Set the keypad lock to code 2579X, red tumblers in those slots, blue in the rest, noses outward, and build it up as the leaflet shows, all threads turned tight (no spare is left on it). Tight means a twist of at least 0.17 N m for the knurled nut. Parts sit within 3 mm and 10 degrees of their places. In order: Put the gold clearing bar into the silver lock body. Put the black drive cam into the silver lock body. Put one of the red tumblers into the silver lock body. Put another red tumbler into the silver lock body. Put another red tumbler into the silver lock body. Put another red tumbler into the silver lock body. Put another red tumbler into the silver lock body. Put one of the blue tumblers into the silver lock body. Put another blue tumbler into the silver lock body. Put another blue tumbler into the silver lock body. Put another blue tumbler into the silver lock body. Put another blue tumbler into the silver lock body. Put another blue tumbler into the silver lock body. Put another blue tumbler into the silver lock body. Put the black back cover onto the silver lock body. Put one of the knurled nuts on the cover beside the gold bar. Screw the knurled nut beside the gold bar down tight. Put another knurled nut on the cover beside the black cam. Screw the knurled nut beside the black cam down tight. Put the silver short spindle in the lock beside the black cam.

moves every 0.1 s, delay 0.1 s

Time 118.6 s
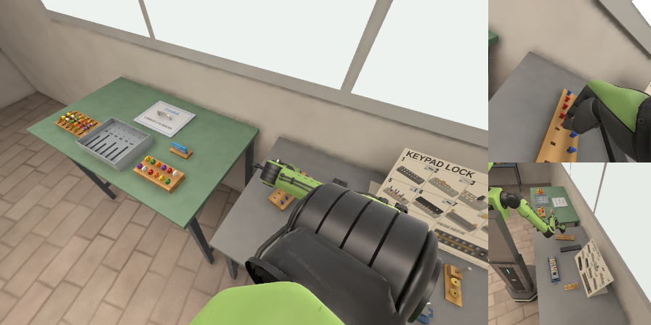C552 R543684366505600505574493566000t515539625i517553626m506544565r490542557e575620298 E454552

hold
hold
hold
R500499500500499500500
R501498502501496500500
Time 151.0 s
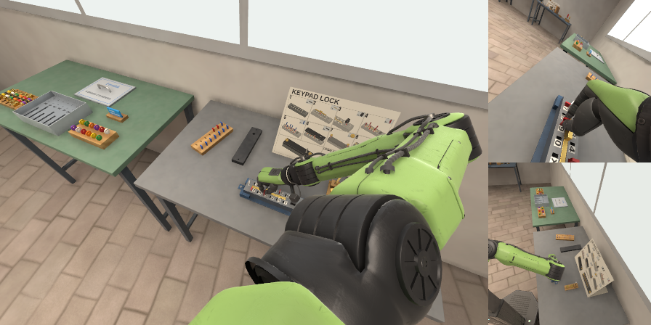C552 R521672349493600503414492550000t515538624i516553625m506545565r490543557e593573317 E454552

R500499500
hold
hold
R500501500
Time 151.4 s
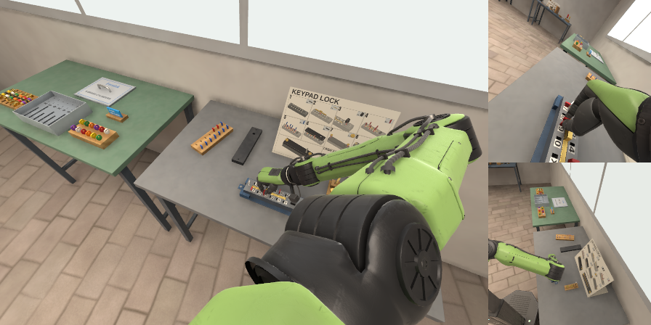C552 R520672349493600504413492549000t515538624i516553625m506545565r490543557e593574317 E454552

R500504500e500504500
R500509500e500508501
R500510500e499510501
R499506500e500506501
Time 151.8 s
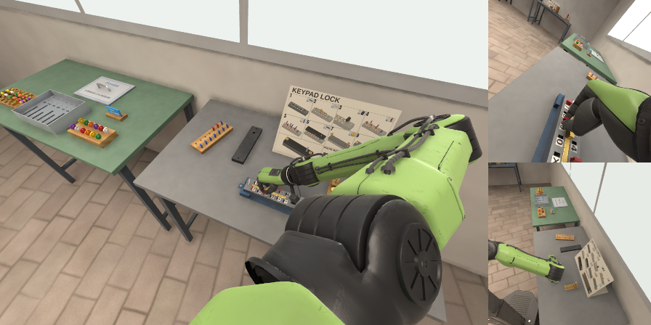C552 R521672349493600504414492550000t515538624i516553625m506545565r490543557e593573317 E454552

hold
hold
hold
Rt500504499i500497499
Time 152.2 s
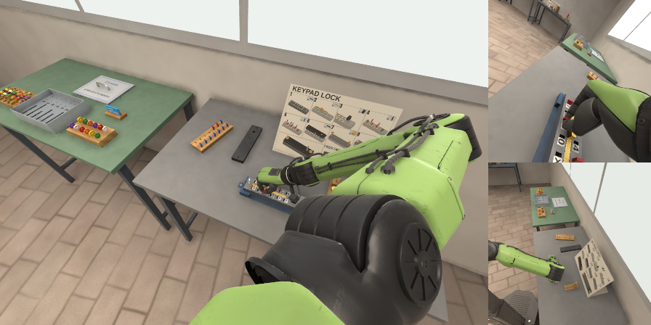C552 R520672349493600504413492549000t515538624i516553625m506545565r490543557e593574317 E454552

Rt500501500i500499500
Rt500499500i500501500
Rt500497500i500502500
Rt500496500i499503499
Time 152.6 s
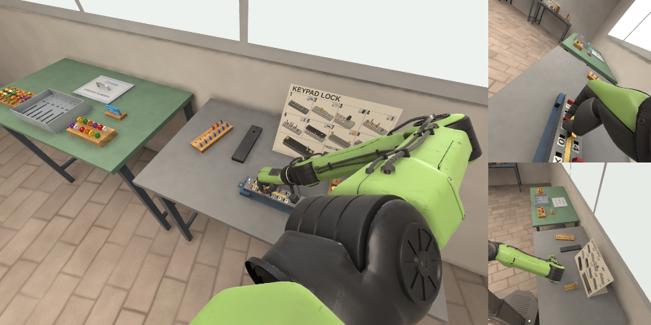C552 R520672349493600504413492549000t515538624i516555626m506545565r490543557e593574317 E454552

Rt500496500
Ri500502500
Rt500497500
hold
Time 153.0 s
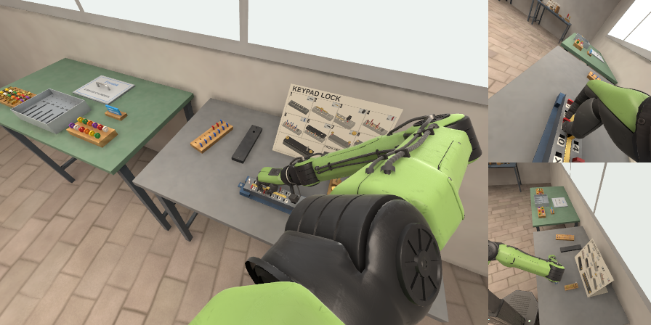C552 R520672349493600504414492549001t515535624i516557625m507545565r490543557e593574317 E454552

Rt501497500
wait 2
Rt500499501
R500498500
R500492500e500492500
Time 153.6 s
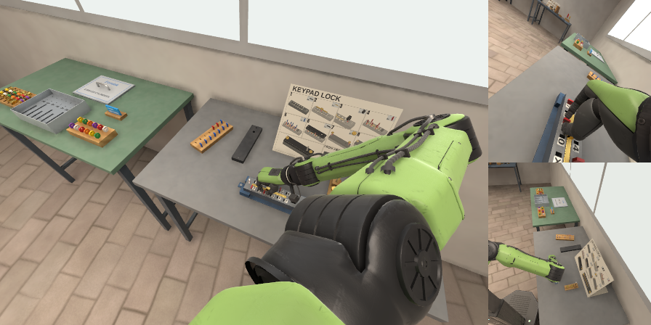C552 R520672349493600504414492550004t516533623i516557625m507545565r490543557e593574317 E454552

R500484500t500501500i500502500m500500502r500499502e500484500
R500477499t500502500m500501503r500499505e499477502
R500475499i499502500m500499506r500499505e499474503
R501477499m500500504r500499505e500477500
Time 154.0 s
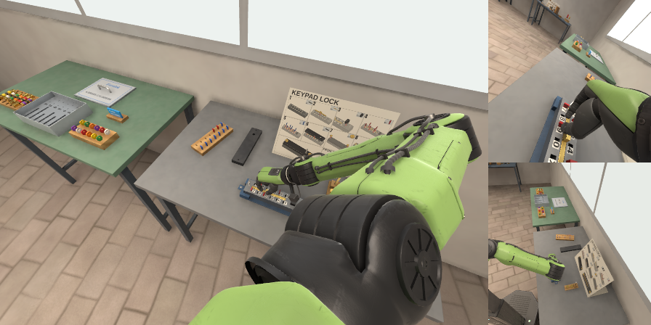C552 R520672349493600504414492550004t516532624i516558625m507545566r490542559e593572317 E454552

R501483499r500499504e501484498
Rm500500502
hold
Rm500500502
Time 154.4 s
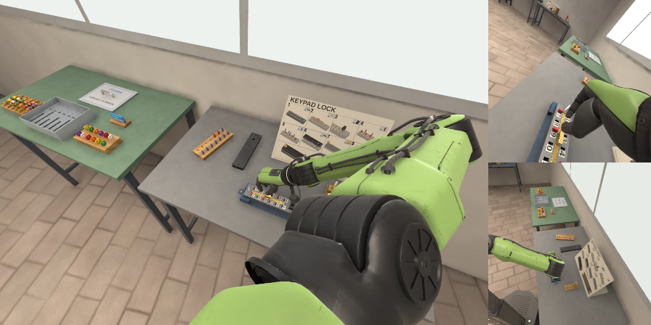C552 R521672349493600504413492549004t516534624i516560625m507545571r490541565e593574317 E454552

Rm500500502
hold
R500499500 B501500501
Rm500499501 B508500507
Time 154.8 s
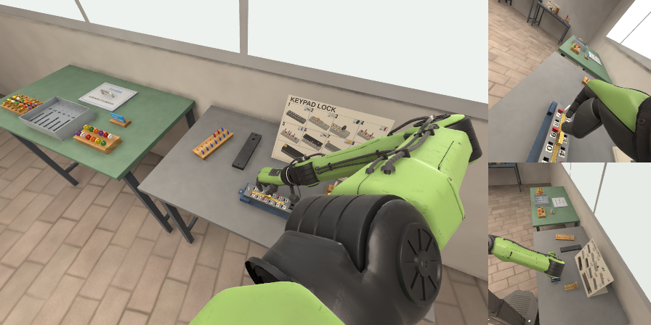C552 R520672349493600504414492550003t516534624i516560625m507544573r490541566e593574317 E454552

B520500518
B535501531
R495501503 B548502542
B557502549
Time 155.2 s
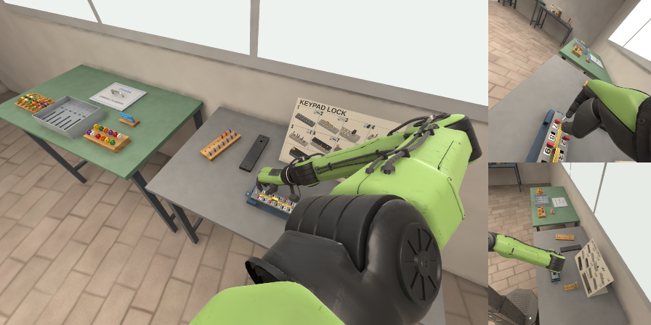C552 R519672350492600505414491549003t516534624i516560625m507543574r490541566e591574318 E454552

B561503552
B561503553
B557503550
B550502542
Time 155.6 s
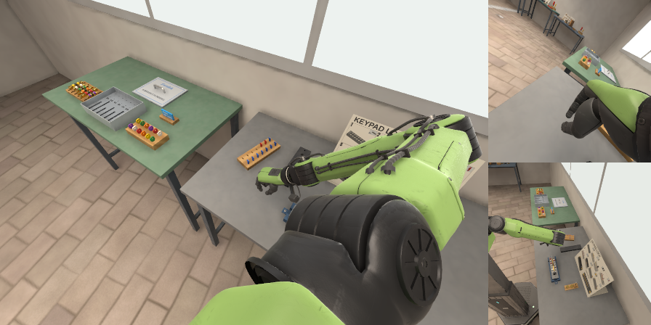C552 R520672349493600504413492549003t516534624i516560625m507543574r490541566e593574316 E454552

B538501532
B524501520
hold
R504498497
